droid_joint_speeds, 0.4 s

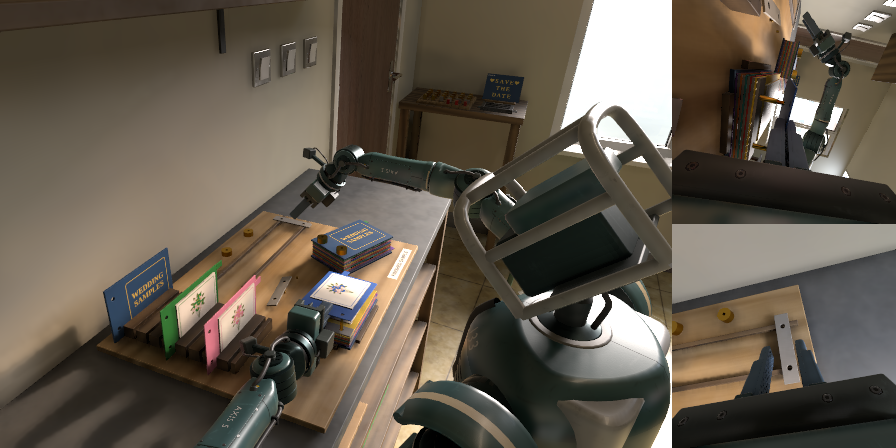R joints 106 21 -114 41 -62 51 -7, 750 -208 59, 58 23 -78, 37 -93 0, 30. L joints 94 69 -103 135 5 1 -11, 400 58 75, 39 -91 -12, 4 -12 99, 1. Torso joints 221. Base. Camera -79 580 625, 59 -66 -47, -73 -68 4

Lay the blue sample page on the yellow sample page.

[-0.02, 0.00, -0.02, 0.02, -0.02, -0.04, 0.04, 0.73, -0.07, 0.00, 0.04, -0.01, -0.02, 0.00, -0.02, 1.00, 0.000, 0.000, 0.000, 0.000]
